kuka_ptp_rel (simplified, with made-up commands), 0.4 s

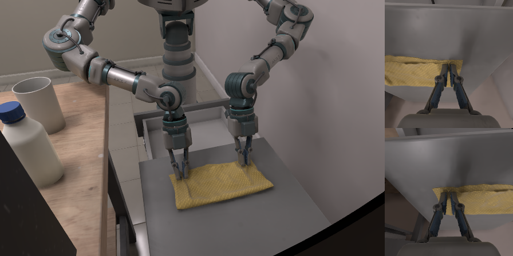R joints 77 31 -90 85 51 -67 65, 614 -149 620, 34 -3 -94, 5 100 -1, 9. L joints 80 16 -95 75 55 -66 65, 622 39 620, 34 -2 -94, 5 100 0, 5. Torso joints 211. Camera 1078 -239 1139, -76 21 -61, 29 96 -3

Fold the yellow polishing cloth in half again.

R: PTP_REL {A1 -0.22, A2 1.28, A3 0.18, A4 0.67, A5 -0.29, A6 0.58, A7 -0.32}
R: GRIP(31.1)
L: PTP_REL {A1 -0.13, A2 1.32, A3 0.14, A4 0.80, A5 -0.07, A6 0.26, A7 -0.50}
L: GRIP(32.0)
